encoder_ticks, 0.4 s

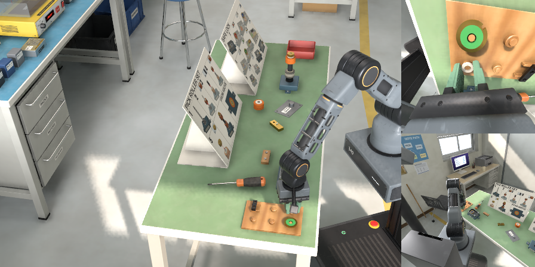R joints -17 39 105 0 37 -61, 492 135 851, -1 0 -100, 98 -20 -1, 22. Torso joints 500. Base. Camera 1055 1266 2142, -19 -77 -61, -96 28 -5
1851,2487,3238,2050,2473,1353,22,500,0,0,2048

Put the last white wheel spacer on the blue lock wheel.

1851,2465,3239,2050,2494,1353,13,501,0,0,2048
